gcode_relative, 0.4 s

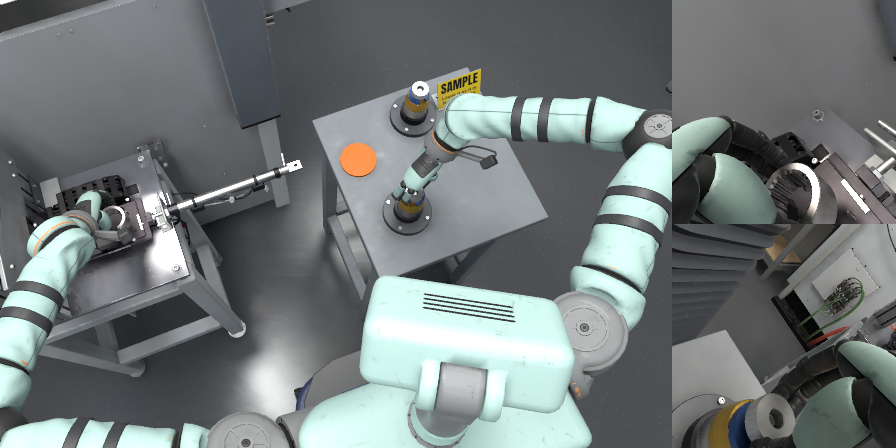R 441 -176 117, 0 -2 -100, -30 95 -2, 29, tips 11 17 104, 18 59 105, 3 58 105. L 567 373 152, 1 -16 -99, -100 -2 0, 44, tips 13 -9 105, 17 -65 105, 3 -65 105. Base. Camera 107 121 1155, 30 -12 -95, -34 -94 1

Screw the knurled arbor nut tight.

T1 G91 G1 X1.3 Y0.3 Z-0.4 A0.3 B-0.2 C-33.8 S13.5
T1 M100 (thumb) 1.0 1.8 0.2
T1 M100 (index) -0.4 1.1 0.6
T2 G91 G1 X0.0 Y0.0 Z0.0 A0.0 B0.0 C0.0 S28.6
